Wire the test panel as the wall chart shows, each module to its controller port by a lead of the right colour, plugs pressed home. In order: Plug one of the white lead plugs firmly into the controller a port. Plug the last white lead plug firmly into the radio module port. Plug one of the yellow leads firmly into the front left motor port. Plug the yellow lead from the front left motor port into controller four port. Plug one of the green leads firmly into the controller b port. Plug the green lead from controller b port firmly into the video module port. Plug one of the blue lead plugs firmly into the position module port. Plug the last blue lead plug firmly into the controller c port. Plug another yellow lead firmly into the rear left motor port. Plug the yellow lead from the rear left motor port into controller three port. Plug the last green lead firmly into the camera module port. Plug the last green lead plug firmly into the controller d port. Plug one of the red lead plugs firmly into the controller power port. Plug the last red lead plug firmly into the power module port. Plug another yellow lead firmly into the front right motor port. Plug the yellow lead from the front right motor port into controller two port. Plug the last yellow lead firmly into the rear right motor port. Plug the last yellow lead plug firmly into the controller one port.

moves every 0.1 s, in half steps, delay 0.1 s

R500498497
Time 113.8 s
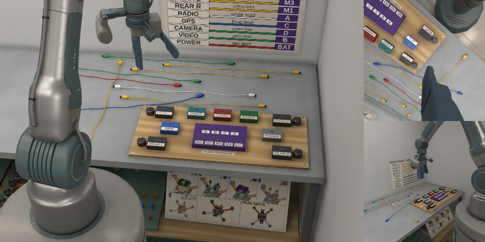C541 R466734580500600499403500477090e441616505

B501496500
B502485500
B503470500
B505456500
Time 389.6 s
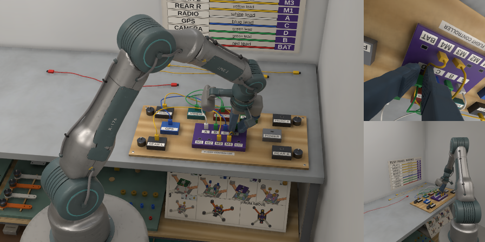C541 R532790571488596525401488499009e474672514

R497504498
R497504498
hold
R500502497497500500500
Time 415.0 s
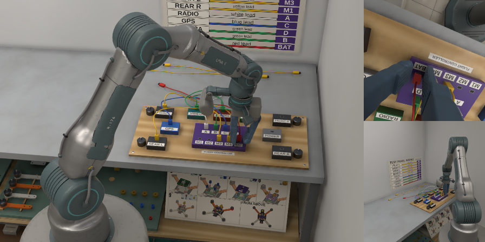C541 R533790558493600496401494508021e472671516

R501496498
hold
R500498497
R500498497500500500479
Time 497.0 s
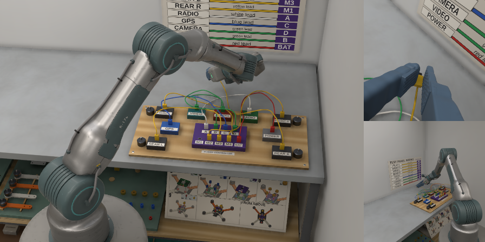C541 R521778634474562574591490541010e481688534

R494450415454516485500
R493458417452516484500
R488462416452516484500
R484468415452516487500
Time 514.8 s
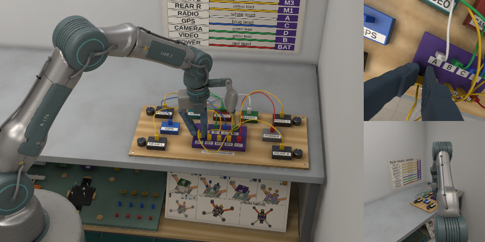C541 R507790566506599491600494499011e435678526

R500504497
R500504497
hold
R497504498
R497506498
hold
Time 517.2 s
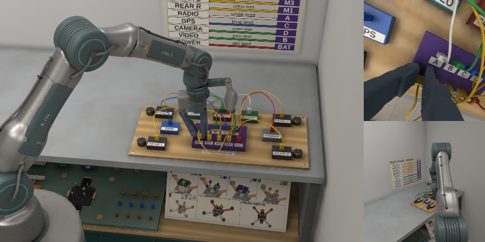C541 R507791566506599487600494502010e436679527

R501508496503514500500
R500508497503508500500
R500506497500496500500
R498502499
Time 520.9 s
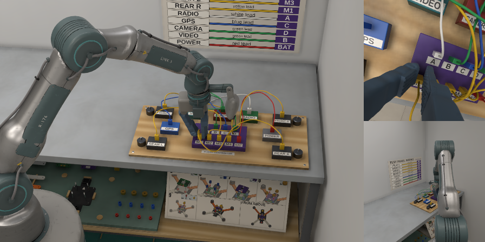C541 R508790566506600502599495490011e435676523

R501540498
hold
hold
R498520499
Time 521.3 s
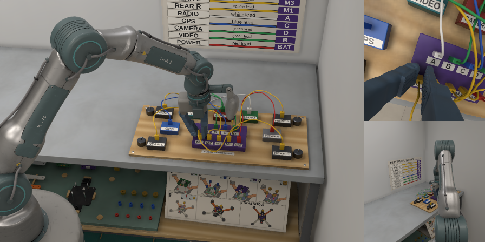C541 R508790566506600503599494490011e436677523

R498502499500500500510
R498498499500500500509
R498496499503500500500
hold
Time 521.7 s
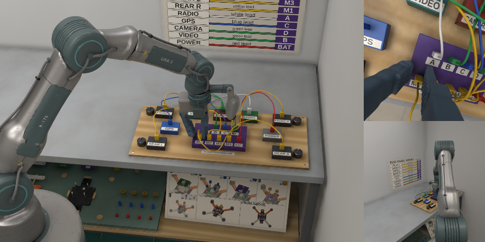C541 R508791567505600502599495490020e435677523

hold
R500494497
R500490497
R500470497
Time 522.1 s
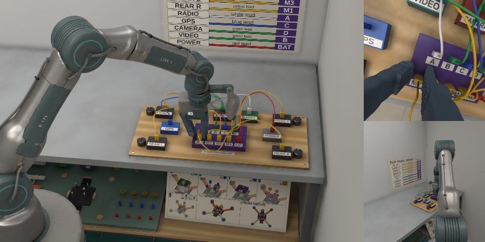C541 R508790566506600503599495489020e435676522

R500448497
R499422492
R496404482
R492404451
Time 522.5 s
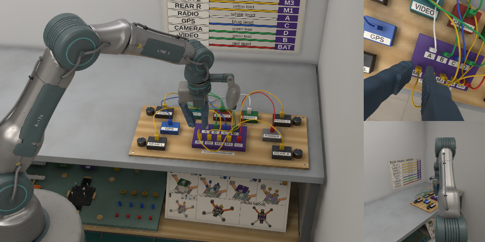C541 R508778565506600504599495490020e431673520

R488418423500500500524
R486444409
R485468411500500500535
R486486422
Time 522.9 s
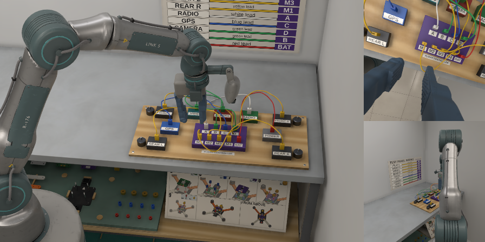C541 R505763550506600504599494489049e422665510

R490492437497500500500
R495496464
hold
hold
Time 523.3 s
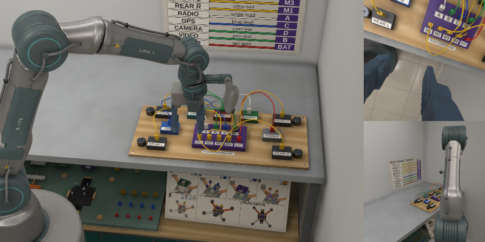C541 R504761539506600504599494489055e418662504

hold
hold
hold
hold
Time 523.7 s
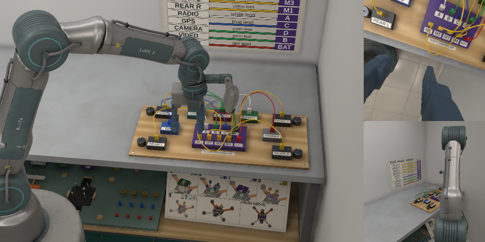C541 R504762539506600503599494489055e418662504

hold
hold
hold
hold
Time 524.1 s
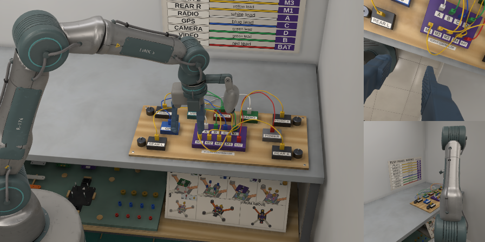C541 R504762539506600503599494489055e418662504

hold
hold
hold
hold
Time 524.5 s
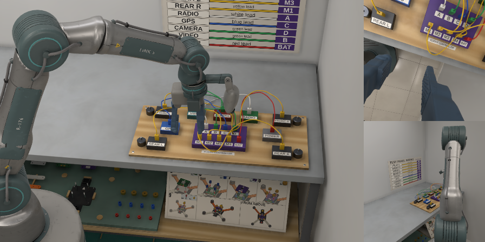C541 R504762539506600503599494489055e418662504

done
